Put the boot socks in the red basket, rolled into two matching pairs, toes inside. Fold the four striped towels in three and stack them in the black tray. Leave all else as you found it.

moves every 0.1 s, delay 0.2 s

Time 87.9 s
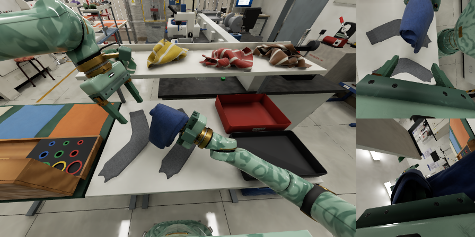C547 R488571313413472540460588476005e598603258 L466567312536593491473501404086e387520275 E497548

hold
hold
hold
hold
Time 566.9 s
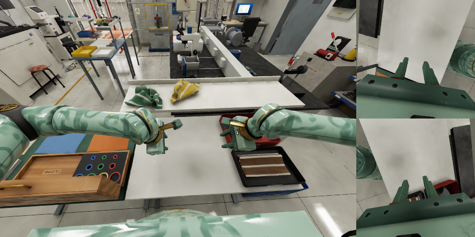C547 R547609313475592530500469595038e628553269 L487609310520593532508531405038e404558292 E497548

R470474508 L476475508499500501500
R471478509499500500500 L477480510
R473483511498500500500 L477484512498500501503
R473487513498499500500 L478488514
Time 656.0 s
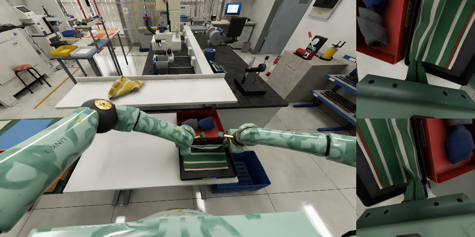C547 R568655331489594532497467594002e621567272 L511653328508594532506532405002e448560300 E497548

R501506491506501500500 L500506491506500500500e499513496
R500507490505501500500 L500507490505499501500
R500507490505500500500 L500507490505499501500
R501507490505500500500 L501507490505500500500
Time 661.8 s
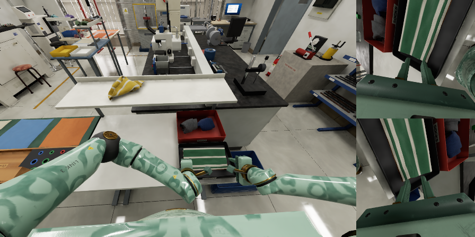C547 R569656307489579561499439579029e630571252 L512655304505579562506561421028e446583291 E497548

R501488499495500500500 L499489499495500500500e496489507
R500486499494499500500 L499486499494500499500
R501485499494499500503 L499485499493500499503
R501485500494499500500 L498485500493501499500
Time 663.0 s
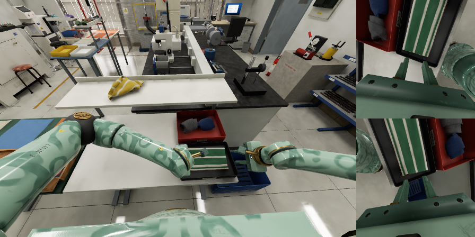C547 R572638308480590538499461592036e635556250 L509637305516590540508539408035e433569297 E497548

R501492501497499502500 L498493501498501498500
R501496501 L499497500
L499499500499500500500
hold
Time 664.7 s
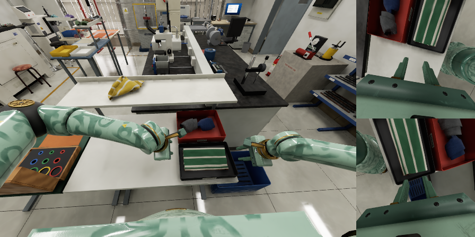C547 R573634309476591532499466594036e636552249 L491620311523591534509533406038e407556294 E497548

L467477511
L468477511500500499500
L468477511
L468478511
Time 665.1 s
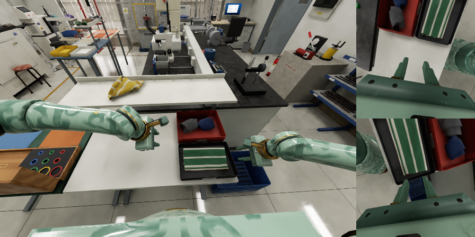C547 R573634309476591532499466594036e636552249 L477610316523591534509533406038e394548287 E497548

L468479512
L468481513499500499503
L469484513
L470486514499500499500e485491481
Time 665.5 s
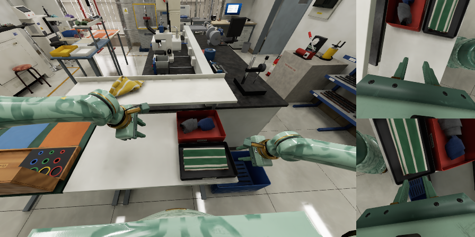C547 R573634309476591532499466594036e636552249 L463601320524591534509533406038e382542278 E497548

L470487515498501499500
L470487515498501499500
L470486515499500498500
L469487515499500498500
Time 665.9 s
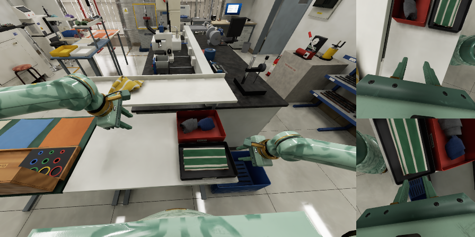C547 R573633308476591532499466594036e636552249 L450594326526591532509531405041e376538269 E497548

L469487515
L470487515499500499500
L470487515498500499500
L471487515498501499503
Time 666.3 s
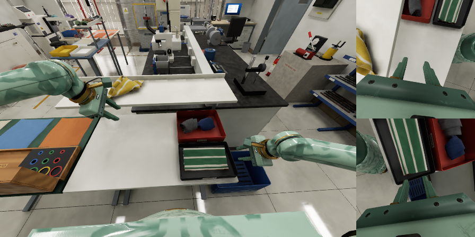C547 R573633309476591532499466594036e636552249 L438589333529591531509529405041e372538263 E497548

L471488515
L473489515499500499500
L476492515498500499500
L480495516498500499500
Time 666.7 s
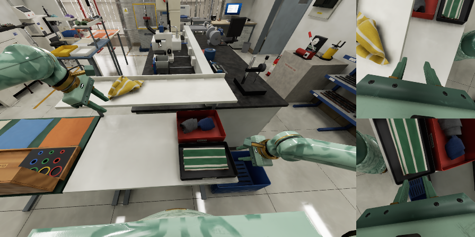C547 R573633308476591532499466594036e636552249 L425583340531591528509527404044e371537262 E497548

L483499516498500499500
L485500516498500499500
L486500516498501499500
L486500517498501499500
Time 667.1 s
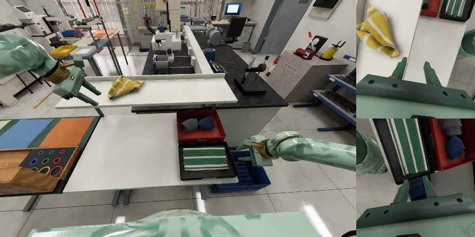C547 R573633308476591532499466594036e636552249 L416581346533591525509524403044e373537265 E497548

L486501517497500499500
L485501516497500499500
L486500515
L487500514498500500500e513497515
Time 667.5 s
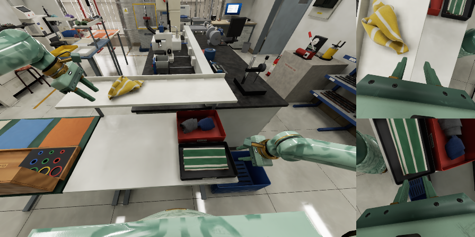C547 R573633308476591532499466594036e636552249 L410581354535591521508520402044e377537271 E497548

L490500511e512495514
L494499507499500500500e508499509
L497500503e504500505
hold
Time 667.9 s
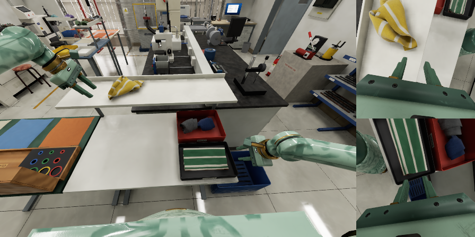C547 R573634309476591532499466594036e636552249 L405582360536592518508516402044e383537277 E497548

L500498500
hold
L500499500501500500497
L501500500501502500500
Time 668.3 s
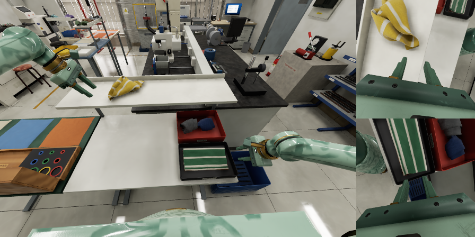C547 R573634309476591532499466594036e636552249 L404582361536592518508516402044e384537279 E497548

L501501501502505501497
L501502502504509503500
L502503503505513504495
L503504503506515505500
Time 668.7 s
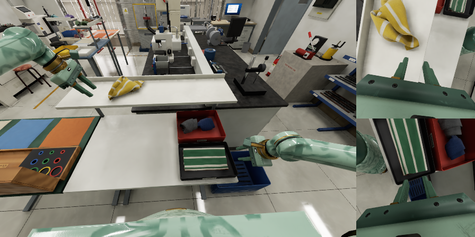C547 R573634309476591532499467594036e636552249 L404582361536592518505518402038e384537279 E497548

L503505504507515505495
L502505504507516505500
L502504504507516505496
L502504504507516506500
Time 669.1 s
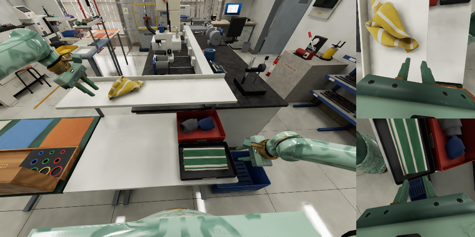C547 R573634309476591532499467594036e636552249 L405584363533592519480527406028e385539280 E497548

L503504504507516506495
L503504504507516505500
L503504504507515505495
L503504504507515505500
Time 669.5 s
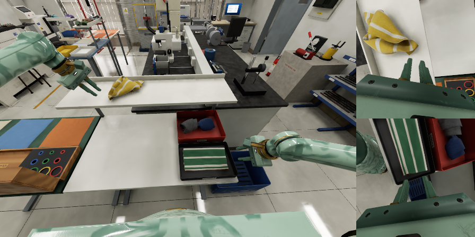C547 R573634309476591532499467594036e636552249 L406586364530593521459533415019e385540281 E497548

L503504504507516505495
L502504504506516505500
L502504504506515505500e501500500
L503505503505512504500
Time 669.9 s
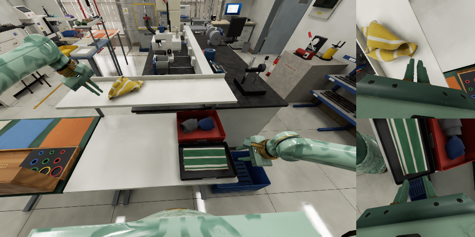C547 R573634309476591532499466594036e636552249 L408588367529593524436537433009e386543282 E497548

L503506503504508503500
L503508502
L503509502501501500503
L504508502500500500503
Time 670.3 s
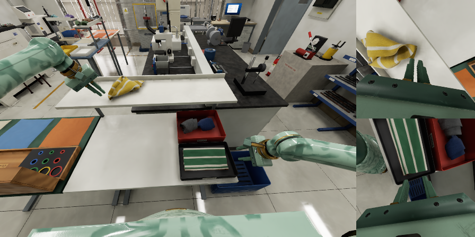C547 R573634309476591532499467594036e636552249 L409590368527593525425537445009e387543282 E497548

L504508502500500500495
L502506501
L501504500
L500501500
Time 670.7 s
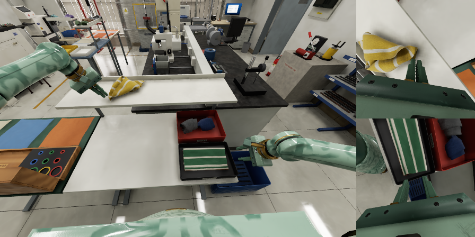C547 R573634309476591532499466594036e636552249 L410594369527593526424537446004e388545283 E497548

hold
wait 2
L501499500
L502499501
L503500502
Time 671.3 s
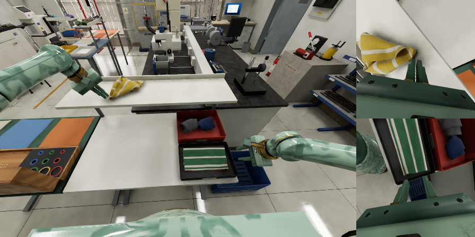C547 R573634309476591532499467594036e636552249 L410595369527593526424537446004e388545283 E497548

L504500503
L506500503
L506499504
L506499504
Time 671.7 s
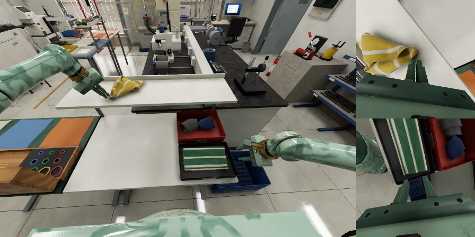C547 R573634309476591532499467594036e636552249 L412595370527593526424537446004e389545284 E497548

L505500504
L505500503
L505500503
L504501502
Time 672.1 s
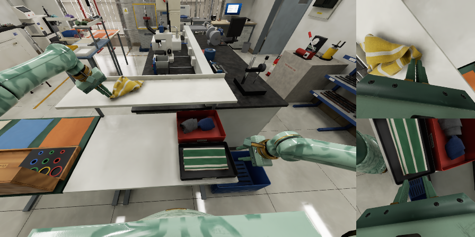C547 R573634309476591532499466594036e636552249 L414595372527593526424537446004e391545286 E497548

L502502501
hold
L501501500
hold
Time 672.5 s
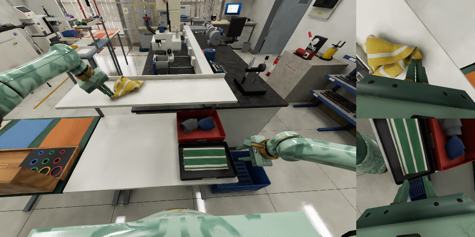C547 R573634309476591532499467594036e636552249 L416595373527593526424537446004e393546287 E497548

hold
L500500499500500500497
hold
L499500500500500500505
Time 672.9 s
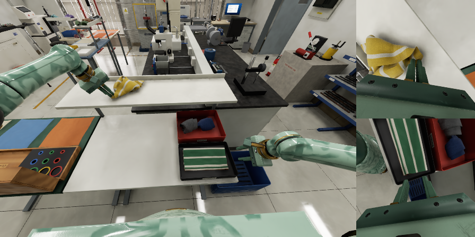C547 R573634309476591532499467594036e636552249 L416596373527593526424537446004e393546287 E497548

L499500500500500500505
hold
hold
hold
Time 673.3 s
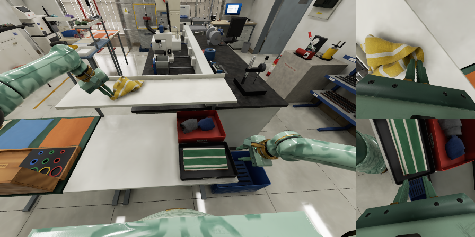C547 R573634309476591532499467594036e636552249 L416596373528593526424537446003e393546287 E497548

hold
L500501500
hold
L501501499
hold
L500501500
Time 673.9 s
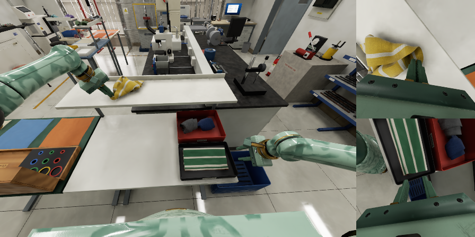C547 R573634309476591532499466594036e636552249 L416596373528593526424537446003e393546287 E497548

hold
hold
L498501498495500506509
L497501497491500512517
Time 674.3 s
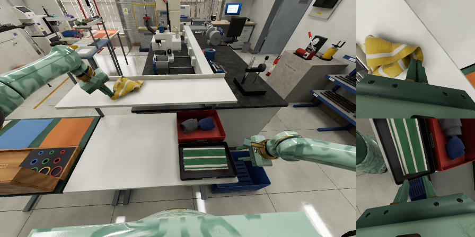C547 R573634309476591532499466594036e636552249 L416596373528593526424537446003e393546287 E497548

L496501498491500514500
L496502498493500512508
L494501497495500508500
L494501496496500505509
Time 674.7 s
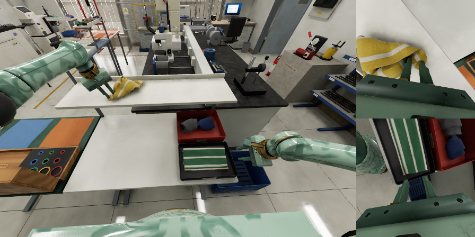C547 R573634309476591532499467594036e636552249 L414596372512598515420518443027e400543292 E497548

L495500496497500504500
L496500497498500504508
L496500497498500503500
L496500497499500502506
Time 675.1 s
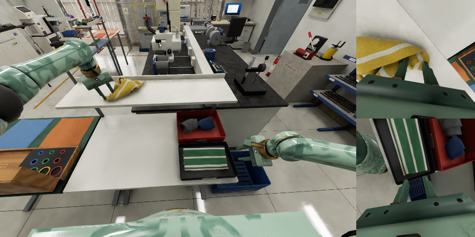C547 R573634309476591532499466594036e636552249 L413596371506599511419511443044e402542293 E497548

L496500497499500501500
L497500498
hold
hold
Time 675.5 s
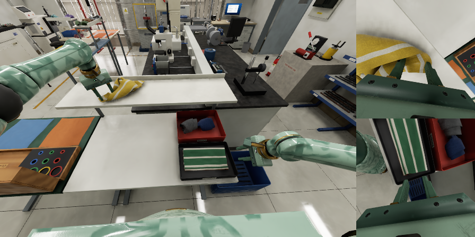C547 R573634309476591532499466594036e636552249 L411597370503600508419507442050e402542293 E497548

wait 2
L499498499500499501497
L499497499
L499494500499498501500
L499492500499497500500
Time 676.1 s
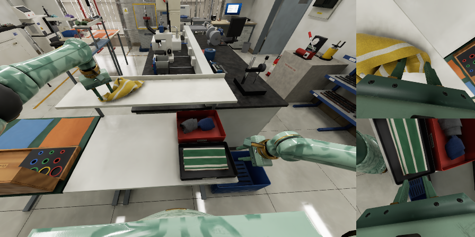C547 R573634309476591532499467594036e636552249 L411596370502600508419507442047e402542293 E497548

L498492500499496501500
L496493501498495501495
L494494502497493502500
L493496503497492502500
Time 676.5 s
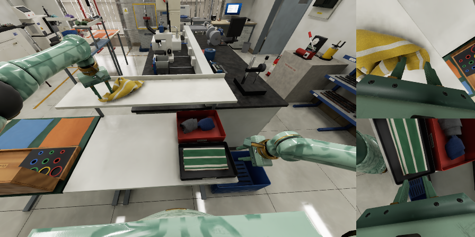C547 R573634309476591532499466594036e636552249 L410593370501600506422504437042e404540294 E497548

L493499503498493502500
L494502502499495502500
L495504501499497501500
L497506500499499500497
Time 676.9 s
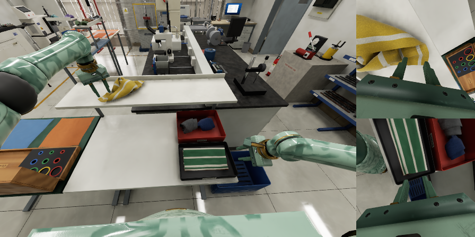C547 R573634309476591532499467594036e636552249 L407593371498600503429501430042e411540297 E497548

L499505500500500500497
L499503500
hold
hold
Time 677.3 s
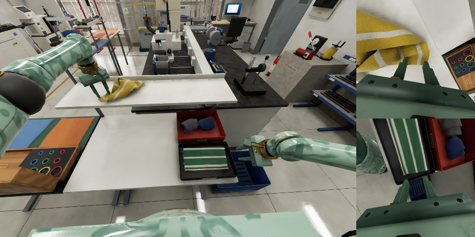C547 R573634308476591532499467594036e636552249 L406595372498600502430500429039e413541298 E497548

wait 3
L500500500
L500501500
L501503500
L501504499
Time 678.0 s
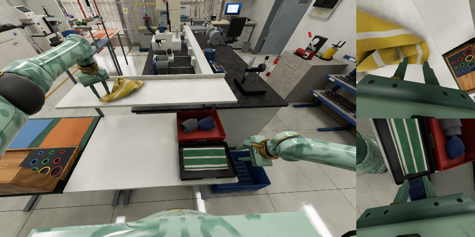C547 R573634309476591532499466594036e636552249 L406595372498600503430500429039e413541298 E497548

L500503499
L500502499
hold
hold
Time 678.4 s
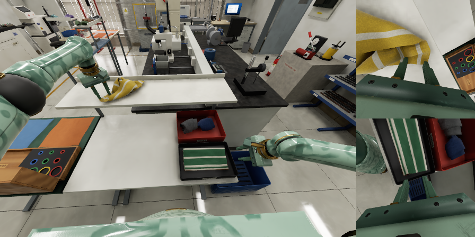C547 R573634309476591532499467594036e636552249 L406596372498600503430500429039e412542298 E497548

hold
L499500500
L499501500
L500502499
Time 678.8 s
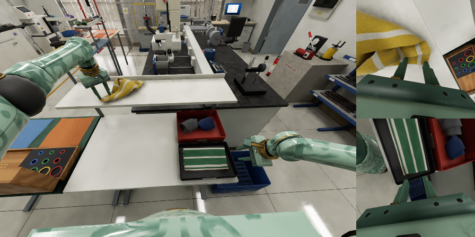C547 R573634309476591532499466594036e636552249 L406597372498600503430500429039e413542298 E497548

L500502499
hold
hold
L500501500500500500495
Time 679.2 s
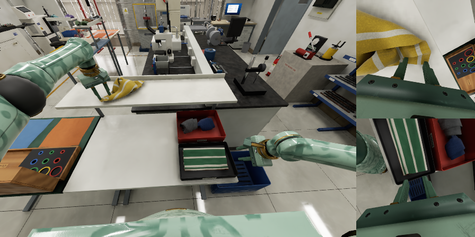C547 R573634309476591532499466594036e636552249 L406597372498600503430500429039e412542298 E497548

hold
hold
hold
L500501499499500501493
hold
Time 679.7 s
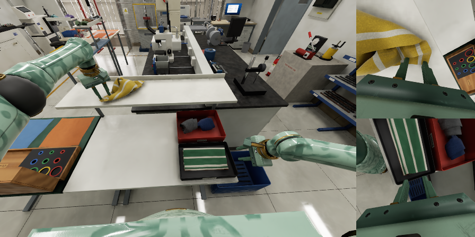C547 R573634309476591532499466594036e636552249 L406597372498600503430501429034e412542298 E497548

hold
L499501500500500500500
hold
hold
